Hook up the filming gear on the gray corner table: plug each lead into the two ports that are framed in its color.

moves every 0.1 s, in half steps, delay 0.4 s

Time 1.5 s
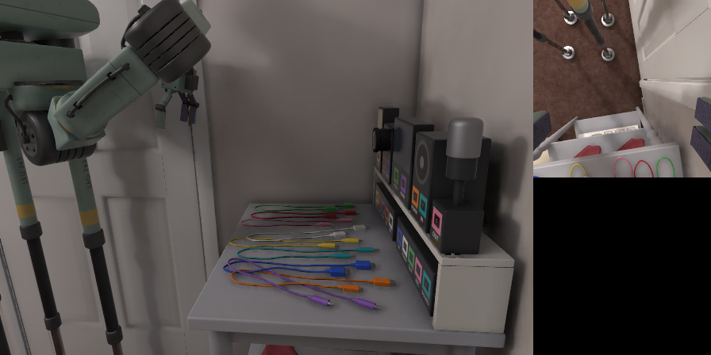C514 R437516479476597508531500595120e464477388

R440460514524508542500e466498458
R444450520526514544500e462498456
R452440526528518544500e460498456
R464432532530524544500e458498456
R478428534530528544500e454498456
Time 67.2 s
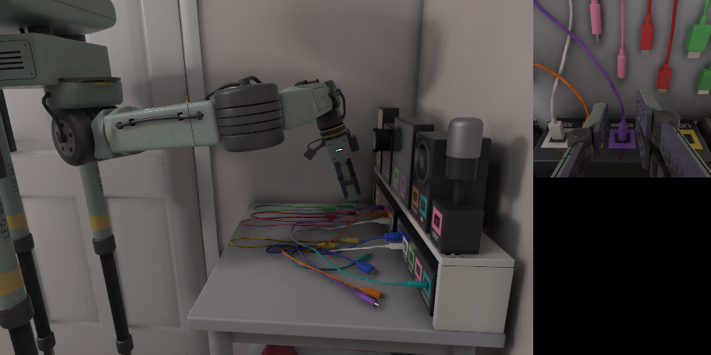C514 R549560458523597497514500599027e492505380

hold
R500502500500502502473
R500508500
R500520500
R498534502500502502500
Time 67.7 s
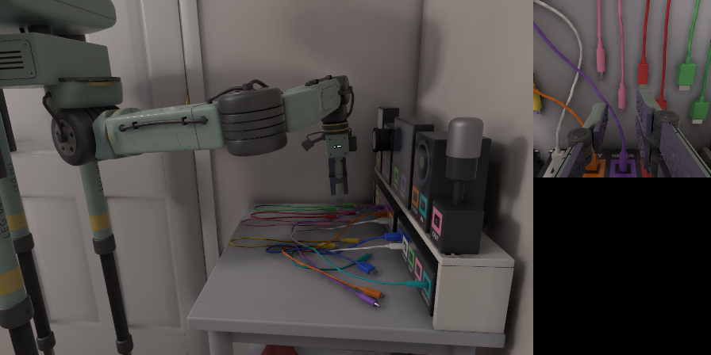C514 R543560459507600500514499599027e493507382

R498542502500502504500
R500546500e502520502
R500544500e500516498
R500532500
R500522500
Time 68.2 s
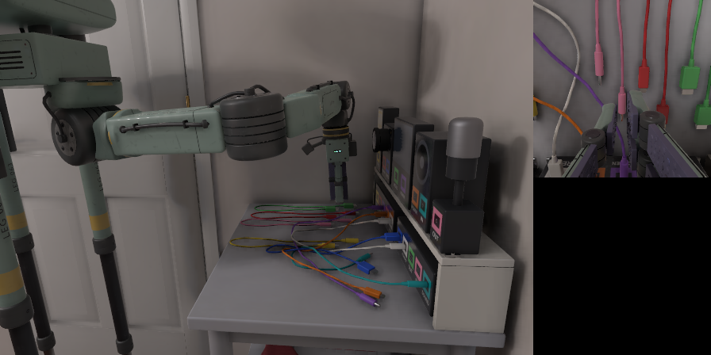C514 R543564459506600499516500599005e494509382

R500510500
R500502500
hold
hold
R500500500500500500515
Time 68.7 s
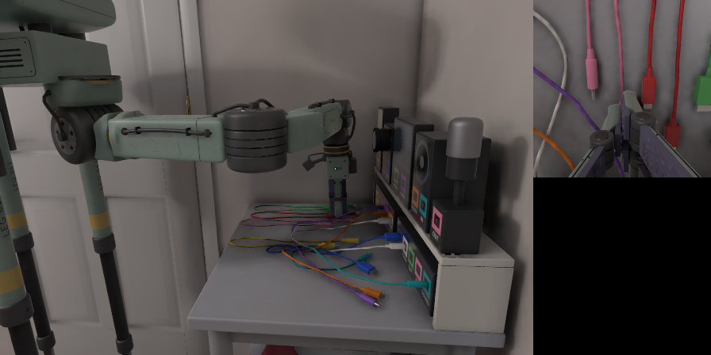C514 R543574459504600499516500599000e494514382

hold
hold
hold
hold
hold
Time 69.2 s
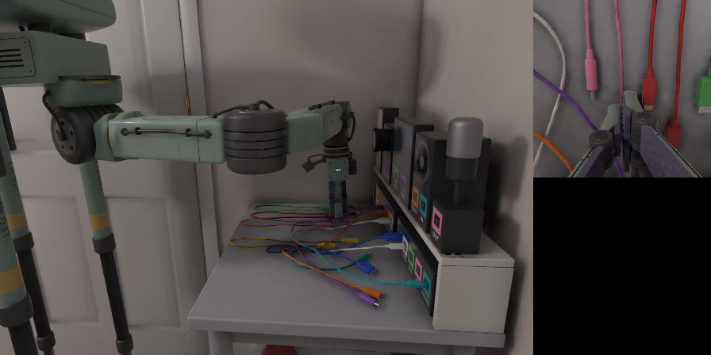C514 R543575459505600499516500599002e494514382

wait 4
R500504500
R500512500
R500518500
R500514500
R500508500
hold
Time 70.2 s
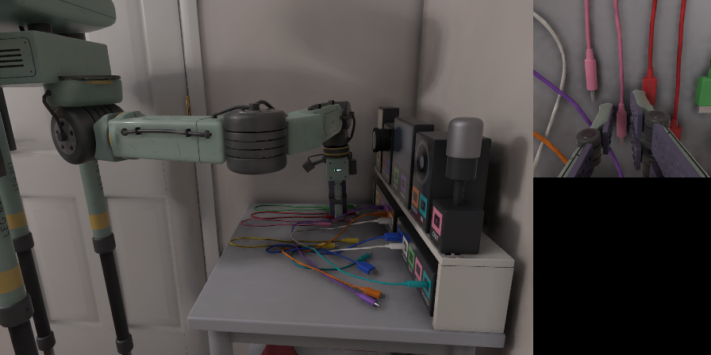C514 R543575459505600499516500599015e494514382

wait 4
R500502498
hold
hold
R500502500498500500485
hold
hold
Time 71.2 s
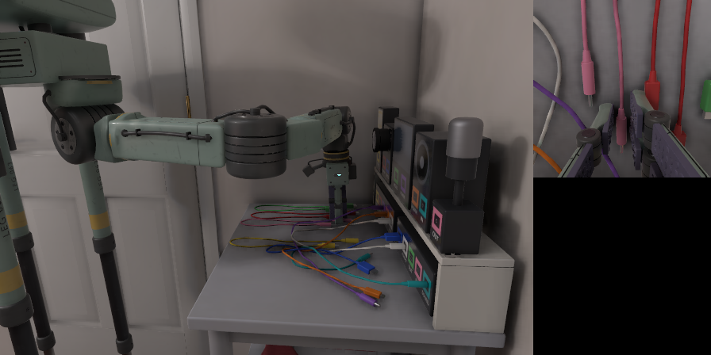C514 R543578459504600500516500599015e494516382

hold
hold
hold
hold
hold
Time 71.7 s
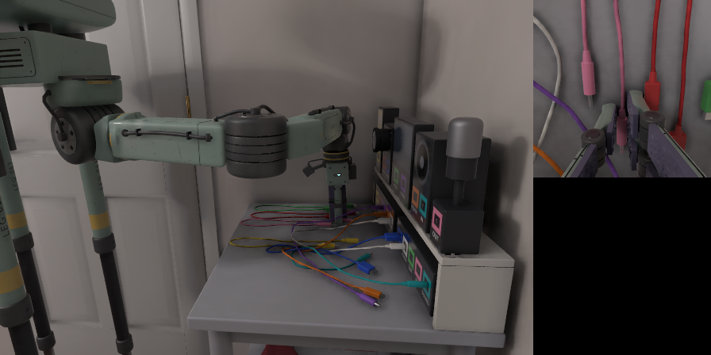C514 R543578459504600499516500599009e494516382

R474488502
R452470504e492482480
R452440492e486468472
R468420468500500500500e478456462
R490438426e462468438
